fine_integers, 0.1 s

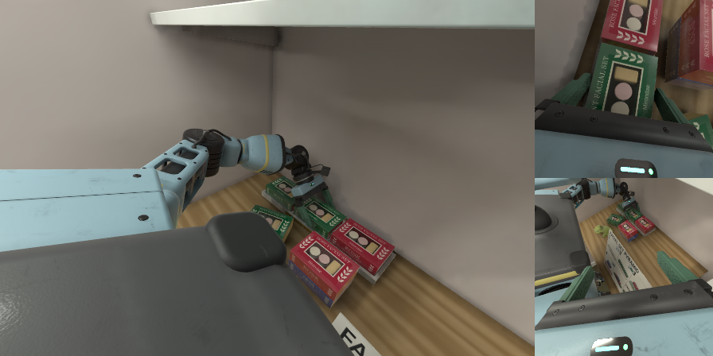R 247 -234 490, 22 78 -58, 96 -26 1, 110. L 532 401 48, 11 -65 -75, -98 -17 1, 110. Base. Head 59 37. Camera 132 75 560, 41 69 -60, 86 -51 0
24722,-23364,48972,-18963,-14534,-9862,11000,53205,40069,4806,19742,-16526,7357,11000,0,0,0,10368,6404

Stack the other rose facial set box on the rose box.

24646,-23406,48991,-18960,-14536,-9869,11000,53555,38698,8106,19754,-16527,7375,11000,3,3,1,10367,6399
